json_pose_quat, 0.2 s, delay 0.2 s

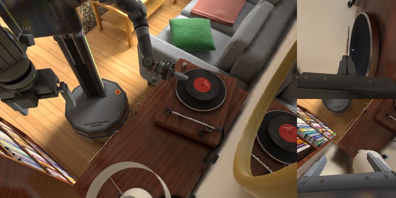R 604 115 533, 0 0 -100, 0 100 0, 110. L 293 599 117, 55 83 -8, -4 -7 -100, 1. Camera 888 339 998, -50 5 -87, 15 99 -2
{"right": {"position": [0.604, 0.115, 0.533], "rotation": [0.001, 0.000, -1.000, 0.001], "gripper": 0.110}, "left": {"position": [0.293, 0.599, 0.117], "rotation": [0.650, -0.704, 0.210, -0.194], "gripper": 0.001}}

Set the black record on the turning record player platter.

{"right": {"position": [0.603, 0.115, 0.533]}, "left": {"position": [0.294, 0.598, 0.103], "rotation": [0.651, -0.704, 0.209, -0.194], "gripper": 0.000}}
